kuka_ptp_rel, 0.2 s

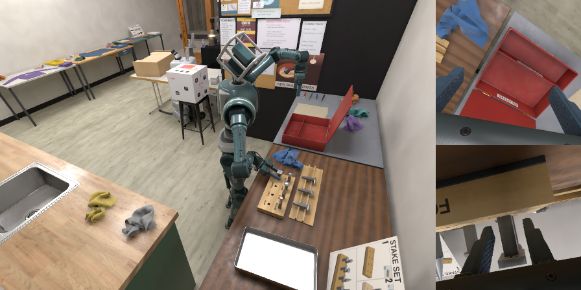R joints 11 66 -86 130 -47 -89 116, 299 -305 58, 86 -30 -42, 33 94 -1, 38. L joints 125 32 -96 99 121 -98 68, 402 107 428, 0 0 -100, 0 100 0, 110. Torso joints 504. Base. Camera 121 -1238 1005, -16 78 -61, 99 14 -7

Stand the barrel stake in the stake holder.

R: PTP_REL {A1 3.86, A2 0.03, A3 -4.28, A4 -0.03, A5 0.73, A6 -1.15, A7 1.09}
L: PTP_REL {A1 -0.03, A2 -0.02, A3 -0.02, A4 -0.05, A5 -0.02, A6 0.01, A7 -0.04}
